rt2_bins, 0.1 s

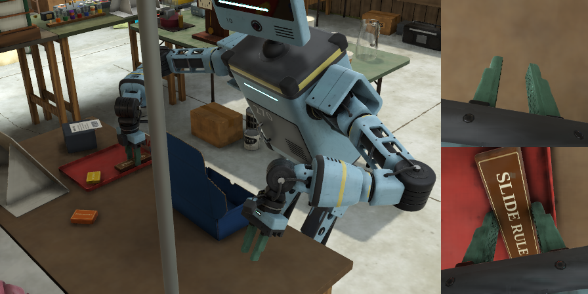R 469 -345 20, -1 0 -100, -17 98 0, 39. L 494 393 115, 42 0 -91, 0 -100 0, 28. Base. Camera 1093 1191 956, -48 -74 -48, -83 55 -2

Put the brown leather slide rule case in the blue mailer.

0 128 128 130 128 128 128 190 128 128 128 128 128 128 189 128 128 128
